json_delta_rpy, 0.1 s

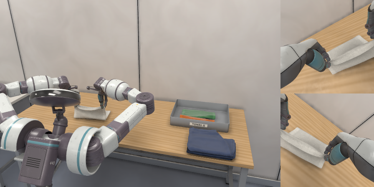R 843 71 922, -9 4 -100, 99 13 -8, 0, tips 23 51 152, 30 71 154, 6 69 153. L 818 296 924, -6 -7 -100, -99 -13 7, 2, tips 23 -49 152, 30 -71 154, 6 -71 154. Base. Camera -790 -738 1799, 88 26 -40, 28 -96 -2

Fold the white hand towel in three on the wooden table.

{"right": {"position": {"x": 7.6, "y": 1.6, "z": -2.9}, "rotation": {"roll": -0.1, "pitch": 0.7, "yaw": 0.1}}, "left": {"position": {"x": 8.0, "y": 1.8, "z": -3.7}, "rotation": {"roll": -0.1, "pitch": 0.7, "yaw": -0.1}, "grip": 0.00}}
